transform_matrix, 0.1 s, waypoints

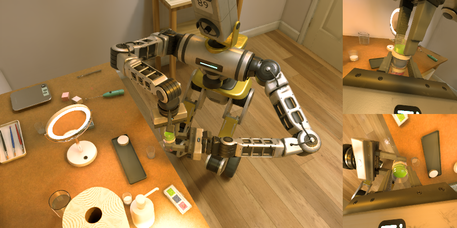R 452 3 909, 0 0 -100, 71 -71 0, 39. L 452 1 869, 35 -94 0, -94 -35 0, 40. Base. Camera 992 304 1706, -59 -32 -75, -48 88 0
right matrix: 0.707 0.708 -0.001 0.452 0.708 -0.707 0.004 0.003 0.002 -0.003 -1.000 0.909; gripper: 0.039
left matrix: 0.001 -0.939 0.345 0.452 -0.001 -0.345 -0.939 0.001 1.000 0.001 -0.001 0.869; gripper: 0.040
base: 0.000 0.000 0.000

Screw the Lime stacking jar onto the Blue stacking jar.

right matrix: 0.947 0.322 0.001 0.452 0.322 -0.947 0.004 0.003 0.002 -0.003 -1.000 0.909; gripper: 0.000
left matrix: -0.001 -0.937 0.350 0.451 0.001 -0.350 -0.937 0.002 1.000 0.000 0.001 0.869; gripper: 0.000
